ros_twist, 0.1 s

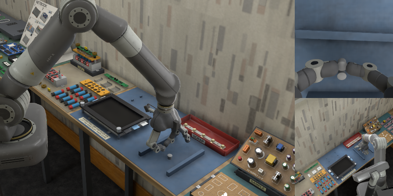R 592 -20 33, 3 2 -100, 88 47 4, 11, tips 0 -21 158, 30 105 171, 0 13 160, -30 104 171. Base. Camera 222 -1080 899, 23 83 -50, 97 -25 3

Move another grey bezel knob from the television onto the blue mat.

twist: {linear: {x: 0.003, y: -0.001, z: -0.042}, angular: {x: 0.00, y: 0.00, z: 0.00}}
gripper: {position: 0.000}
thumb: {thumb_x: 0.000, thumb_y: 0.000, thumb_z: 0.000}
index: {index_x: 0.000, index_y: 0.000, index_z: 0.000}
middle: {middle_x: 0.000, middle_y: 0.000, middle_z: 0.000}
ring: {ring_x: 0.000, ring_y: 0.000, ring_z: 0.000}
cmd_vel: {linear: {x: 0.000, y: 0.000}, angular: {z: 0.00}}
